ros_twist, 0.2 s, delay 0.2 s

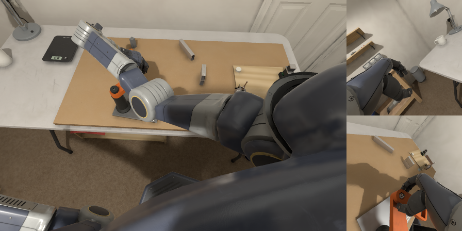R 593 -108 162, -4 1 -100, -15 -99 0, 34, tips 15 21 125, 23 69 125, 6 71 125, -10 43 56, -22 41 51. L 470 486 231, 42 29 -86, -70 -50 -51, 40, tips 15 -19 125, 24 -74 125, 6 -74 126, -10 -40 66, -21 -39 59. Base. Head -27 63. Camera 89 -27 708, 40 -21 -89, -46 -89 0

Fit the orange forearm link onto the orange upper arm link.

right_twist: {linear: {x: 0.000, y: 0.000, z: 0.000}, angular: {x: 0.00, y: 0.00, z: 0.00}}
right_gripper: {position: 0.037}
right_thumb: {thumb_x: -0.004, thumb_y: -0.040, thumb_z: 0.005}
right_index: {index_x: 0.001, index_y: 0.026, index_z: 0.003}
right_middle: {middle_x: 0.000, middle_y: 0.027, middle_z: 0.005}
right_ring: {ring_x: 0.000, ring_y: 0.000, ring_z: 0.000}
right_little: {little_x: 0.000, little_y: 0.000, little_z: 0.000}
left_twist: {linear: {x: 0.000, y: 0.000, z: 0.000}, angular: {x: 0.00, y: 0.00, z: 0.00}}
left_gripper: {position: 0.041}
left_thumb: {thumb_x: 0.000, thumb_y: 0.000, thumb_z: 0.000}
left_index: {index_x: 0.000, index_y: 0.000, index_z: 0.000}
left_middle: {middle_x: 0.000, middle_y: 0.000, middle_z: 0.000}
left_ring: {ring_x: 0.000, ring_y: 0.000, ring_z: 0.000}
left_little: {little_x: 0.000, little_y: 0.000, little_z: 0.000}
cmd_vel: {linear: {x: 0.000, y: 0.000}, angular: {z: 0.00}}
head: {pan: 0.00, tilt: 0.00}
